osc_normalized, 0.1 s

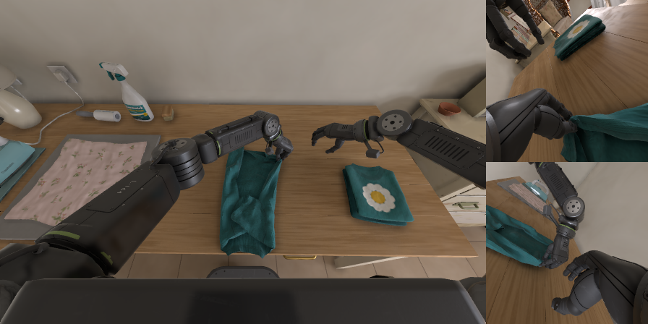R 519 -273 942, 11 17 -98, 53 82 20, 40, tips 13 13 104, 18 66 105, 3 66 105, -10 66 102, -23 68 92. L 545 -150 841, -1 11 -99, -14 98 11, 0, tips 14 -33 105, 19 -44 106, 2 -39 105, -11 -38 102, -24 -40 92. Base. Head 0 54. Camera 127 -3 1403, 58 0 -81, 0 -100 0

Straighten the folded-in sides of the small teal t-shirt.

[-0.005, -0.013, 0.000, 0.000, 0.000, 0.000, 0.02, 0.000, 0.000, 0.000, 0.000, 0.000, 0.000, 0.000, 0.000, 0.000, 0.000, 0.000, 0.000, 0.000, 0.000, 0.000, -0.006, -0.006, -0.023, 0.001, -0.002, -0.007, 0.99, 0.000, 0.000, 0.000, 0.000, 0.000, 0.000, 0.000, 0.000, 0.000, 0.000, 0.000, 0.000, 0.000, 0.000, 0.000, 0.000, 0.000, 0.000, 0.000, 0.000]
